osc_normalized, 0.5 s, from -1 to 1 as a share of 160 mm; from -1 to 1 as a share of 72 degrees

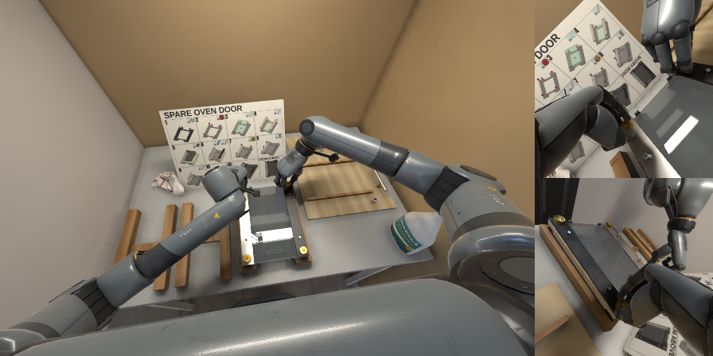R 508 -142 50, 0 -1 -100, -37 93 -1, 13, tips 16 32 123, 25 61 125, 6 61 124, -13 40 59. L 509 26 50, 0 0 -100, -97 23 0, 13, tips 17 -31 123, 25 -62 125, 6 -60 124, -13 -40 60. Base. Camera 121 -10 658, 57 -8 -82, -14 -99 0

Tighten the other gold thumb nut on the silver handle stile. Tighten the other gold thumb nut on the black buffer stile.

[-0.004, 0.004, -0.004, -0.001, -0.002, -0.769, 1.00, 0.000, 0.000, 0.000, 0.000, 0.000, 0.000, 0.000, 0.000, 0.000, -0.001, 0.009, -0.010, -0.005, 0.004, -0.007, 0.004, 0.003, -0.773, 1.00, 0.000, -0.010, -0.004, 0.000, 0.008, -0.005, 0.000, 0.006, -0.003, 0.000, -0.006, -0.008, 0.000, 0.000, 0.000]
